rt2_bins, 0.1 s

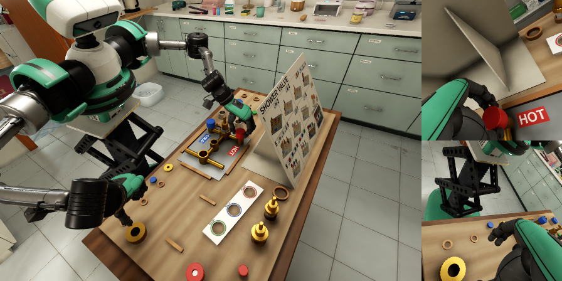R 421 -386 142, 0 -1 -100, -49 87 -1, 66, tips 15 6 124, 24 87 126, 6 87 125, -10 40 66, -22 39 59. L 604 30 75, 0 -2 -100, -100 1 0, 29, tips 15 -25 124, 24 -68 125, 6 -68 125, -10 -43 56, -22 -41 51. Base. Camera 738 -545 604, -30 66 -69, 94 34 -8

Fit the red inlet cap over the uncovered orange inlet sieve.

0 128 128 128 128 128 128 78 128 128 128 128 128 128 128 128 128 128 128 128 128 128 128 128 128 128 128 128 90 218 128 128 128 128 128 128 128 128 128 128 128 128 128 128 128 128 128 128
